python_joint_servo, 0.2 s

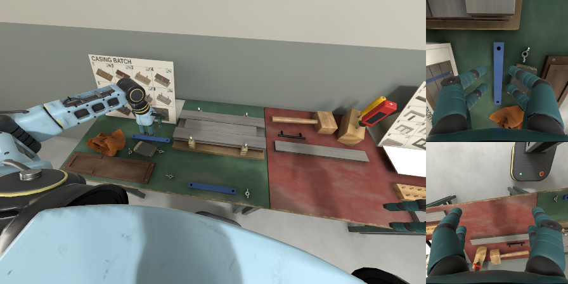R joints 81 121 -62 139 108 -99 -69, 245 -402 291, 0 0 -100, 0 100 0, 112, tips 19 -66 131, 19 66 131, -19 66 131, -19 -66 131. L joints 43 76 -57 104 77 -80 34, 425 390 86, 0 0 -100, -99 -13 0, 34, tips 18 25 131, 19 -25 131, -19 -25 131, -19 25 131. Torso joints 734. Base. Head 16 58. Camera 118 19 619, 51 15 -85, 27 -96 0
right.servo_j([1.410, 2.108, -1.085, 2.430, 1.893, -1.730, -1.203])
right.gripper.move(0.112)
right.move_thumb(0.019, -0.066, 0.131)
right.move_index(0.019, 0.066, 0.131)
right.move_middle(-0.019, 0.066, 0.131)
right.move_ring(-0.019, -0.066, 0.131)
left.servo_j([0.749, 1.325, -0.995, 1.813, 1.337, -1.388, 0.586])
left.gripper.move(0.034)
left.move_thumb(0.018, 0.025, 0.131)
left.move_index(0.019, -0.025, 0.131)
left.move_middle(-0.019, -0.025, 0.131)
left.move_ring(-0.019, 0.025, 0.131)
torso.move(0.734)
base.move(0.000, 0.000, 0.000)
head.move(0.278, 1.013)

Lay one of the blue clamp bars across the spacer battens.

left.servo_j([0.739, 1.316, -1.002, 1.802, 1.326, -1.373, 0.585])
left.move_index(0.019, -0.025, 0.132)
